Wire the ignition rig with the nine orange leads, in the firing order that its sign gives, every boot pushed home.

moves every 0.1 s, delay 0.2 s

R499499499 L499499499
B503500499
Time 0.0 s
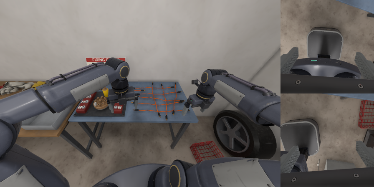C541 R573608334500600500598500521110e569536257 L477596331500600500598500521110e428537270 E488542

B512500495
L500500499 B525501489
B537501484
B549501479
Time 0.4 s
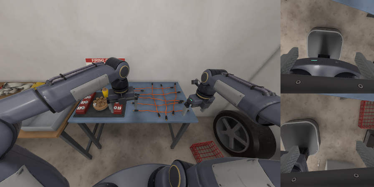C541 R573608335500600500598500521110e569536258 L477596331500600500598500521110e428537270 E488542

B557500475
B563500472
B568500470
R500500500 B568500470
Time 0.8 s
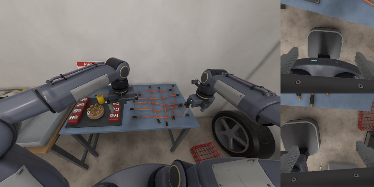C541 R573608335500600500598500521110e569536255 L477596331500600500598500521110e428537267 E488542

B568500471
B562500473
B557501475
B548501479
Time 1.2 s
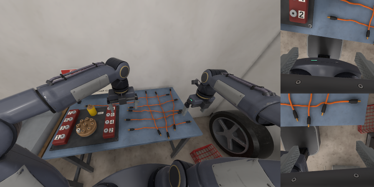C541 R573608334500600500598500521110e570536254 L477596331500600500598500521110e428537266 E488542

B538501484
B527500488
B514500494
hold
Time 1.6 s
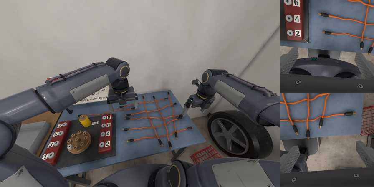C541 R573608334500600500598500521110e569536255 L477596330500600500598500521110e428537267 E488542

hold
hold
hold
hold
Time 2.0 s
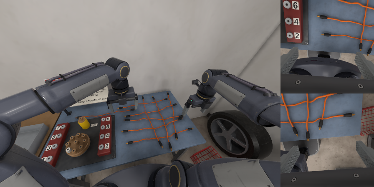C541 R573608334500600500598500521110e569536257 L477596330500600500598500521110e428537270 E488542

hold
hold
E503502
E519515
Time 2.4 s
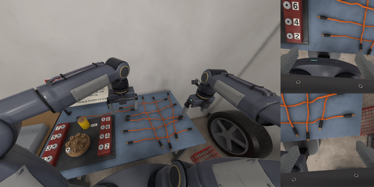C541 R573608334500600500598500521110e569536257 L477596331500600500598500521110e428537270 E488542

E543532
E560545
E557543
hold
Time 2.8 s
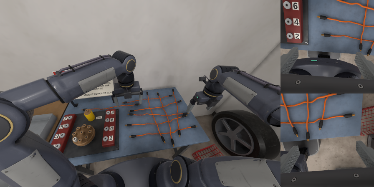C545 R582607328500600500599500511110e571534252 L487595333500600500599500512110e432536277 E493546

hold
hold
hold
hold
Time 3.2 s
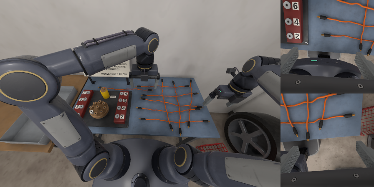C552 R597605314500600500600500495110e573532241 L503593336500600500600500495110e440534289 E503553

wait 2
L492500497500501500460
L482500494501502500460
L467500491502503500460
L454500488502504499500
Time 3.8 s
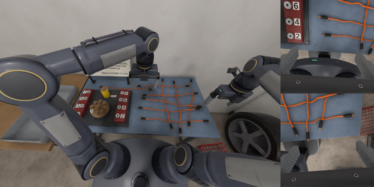C552 R597605314500600500600500495110e573532241 L502593335500600500600500494110e439534289 E503553

L442501484503505499500
L434501482503506500500
L430502481503507500500
L432502482503507500460
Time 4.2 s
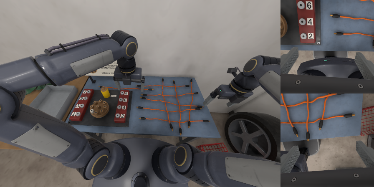C552 R597605314500600500600500495110e573532241 L482594330501600504599499487103e427532276 E503553

L433502481503507500460
L431501481503507500461
L431501481503507500500
L432501482503506500500
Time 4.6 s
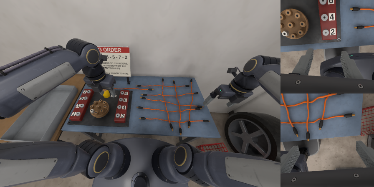C552 R597605314500600500600500495110e573532241 L454595323503600508597499477045e417534252 E503553

L430502482503507500500
L432502482502507500500
L431501482503507500500
L431501482503507500500e499508483
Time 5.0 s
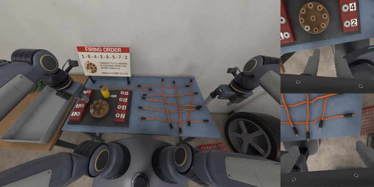C552 R597605314500600500600500495110e573532241 L426596316505599513595499468028e416539232 E503553

L431501482503507500500e497506491
L433502483502506500500e496503498
L439501485502505500500
L448501487502505500500
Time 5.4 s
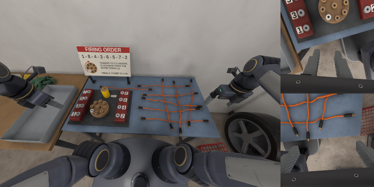C552 R597605314500600500600500495110e573532241 L398596308508598516591499458028e416542225 E503553

L461500491502504500500
L474499494501503501500
L488499498500501501500
hold
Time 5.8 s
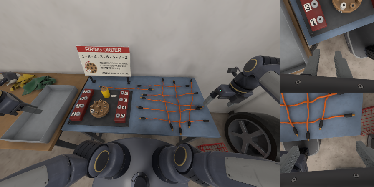C552 R597605314500600500600500495110e574532241 L378597303511598519588499453028e414542226 E503553

hold
hold
hold
hold
R495503504500503502460
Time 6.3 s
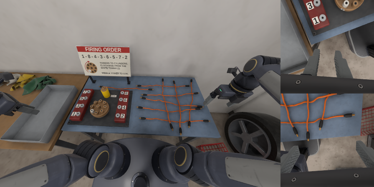C552 R597605314500600500600500495110e573532241 L376597303510598518588500452028e414542227 E503553

R487508510500508504460
R477515520499514507460
R468520527499519509460
R459525535498524512460
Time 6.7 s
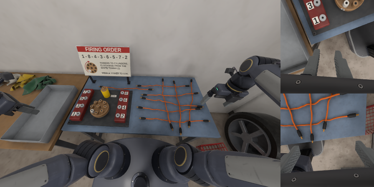C552 R593607317496600500599504487100e574532243 L376597303510598518588500452028e414542228 E503553

R452528540497528514460
R449530543495530516460
R449530542494529516460
R449529542493529516471
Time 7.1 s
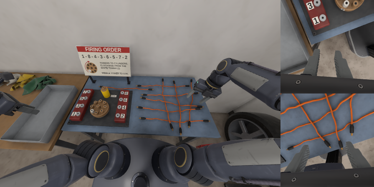C552 R576618332479598500586519453065e580533257 L376597303510598518588500452028e414542227 E503553

R450529542491529515500
R449529543489529516500
R450529543488527516500
R450529544487527516500
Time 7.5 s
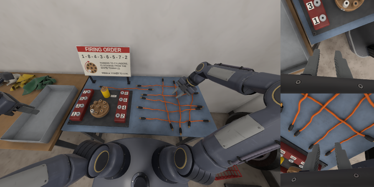C552 R555630350458591501554526420028e584539277 L376597303510598518588500452028e414542227 E503553

R450529543486526516500
R453530541485524516500
R459530536486521514500
R468529528489516511500
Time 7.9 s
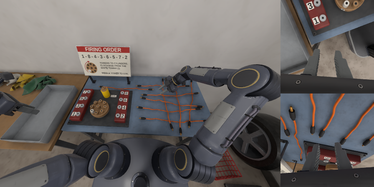C552 R534643367440580503515515402028e583550300 L376597303510598518588500452028e414542227 E503553

R477526520492511508500
R488521511496507505500
R495515504
R500507501
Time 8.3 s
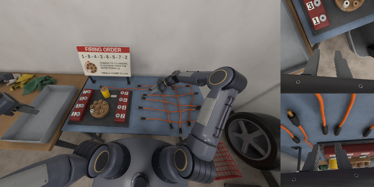C552 R522654378430571504494500400028e580563315 L376597303510598518588500452028e414542227 E503553

hold
hold
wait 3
R501498498
hold
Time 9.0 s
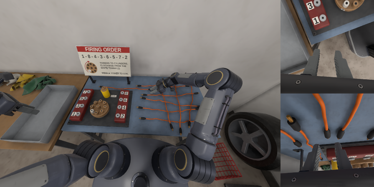C552 R521657379429570506492500400028e580566318 L376597303510598518588500452028e414542227 E503553

hold
hold
R494505500
R488512500500500501500
R480519501
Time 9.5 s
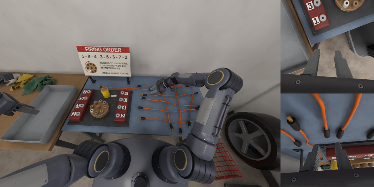C552 R521657379429570506492500400028e580566317 L376597303510598518588500452028e414542227 E503553

R476523501500499502500
R476523501
R481521500500500501500
R488515500
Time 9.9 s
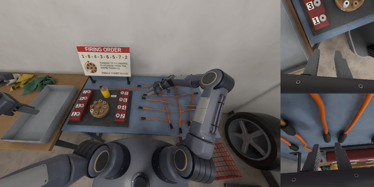C552 R514664379428569505493500400028e578571322 L376597303510598518588500452028e414542227 E503553

R494510500
hold
hold
R501499499
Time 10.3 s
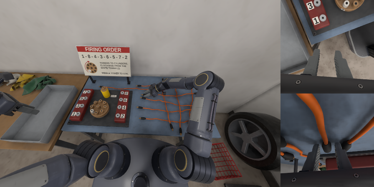C552 R508671380427569505493500400028e575577326 L376597303510598518588500452028e414542227 E503553

hold
R500500499500500500472
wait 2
R501499499
hold
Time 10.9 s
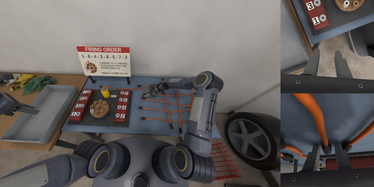C552 R508672380427569505493500400028e575577326 L376597303510598518588500452028e414542227 E503553

hold
hold
hold
R501494500
R502489500500499498500
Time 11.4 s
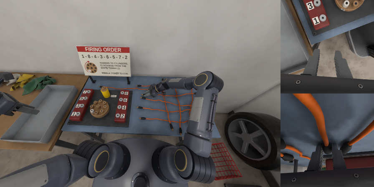C552 R508672380427569505493500400016e575577326 L376597303510598518588500452028e414542227 E503553

R507482499500499493500
R512477499499498488500
R518473499499496481500
R524471499499495475500
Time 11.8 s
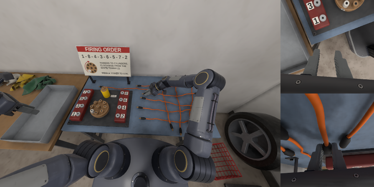C552 R510667380432573504494500400016e573573324 L376597303510598518588500452028e414542227 E503553

R529471499500495471500
R532470500500495468500
R533471500501495467500
R533470500501495467500
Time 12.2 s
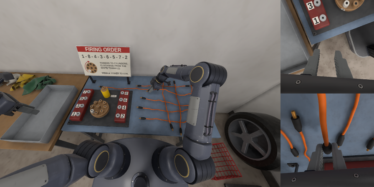C552 R520655380461592500500500400016e560558318 L376597303510598518588500452028e414542227 E503553

R534468500502494467500
R534467501503494467500
R534467501503494467500e470493488
R533467502503495467500
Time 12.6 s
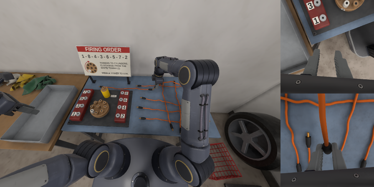C552 R533643380506600501508500400016e545551311 L376597303510598518588500452028e414542227 E503553

R531467501504494468500
R525467500505493469500
R511471496505490474500 L501499498
R495478491505486480500
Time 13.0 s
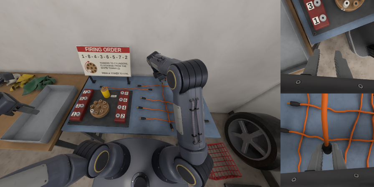C552 R546629381549587508516500401016e533548306 L376597303510598518588500452028e414542227 E503553

R475486484503480487500
R457492479502476493500
R445496476501474497500
R439499474500473499500
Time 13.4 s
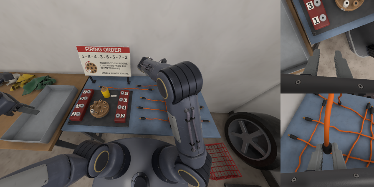C552 R541621377565571526538499408016e523544296 L377597303510598518588500452028e414542227 E503553

R436500473500472500500
R435500473500471500500
R436500474499472500500
R436500474499472500500
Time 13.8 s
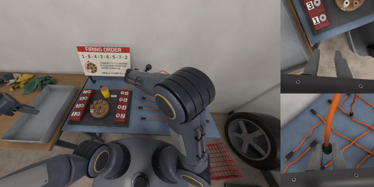C552 R515621367551570550571499430016e520538282 L377597303510598518588500452028e414542227 E503553

R435501475500472501500
R433502476500471501500
R433504478500472500500
R432505479500472500500
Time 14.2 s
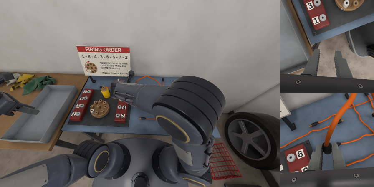C552 R488621357526570566593499464016e518536273 L377597303510598518588500452028e414542227 E503553

R431506480500472500500
R431506480500471500500
R433506481500472500500e487508507
R436508483500474501500e486511511
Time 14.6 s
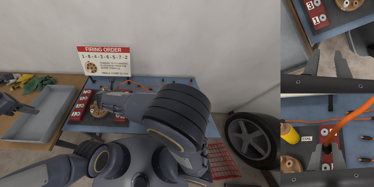C552 R459623348499571571600498503016e514537270 L377597303510598518588500452028e414542227 E503553

R442512490500478501500
R453517499500482500500
R464522510500488500500
R475526519500494501500
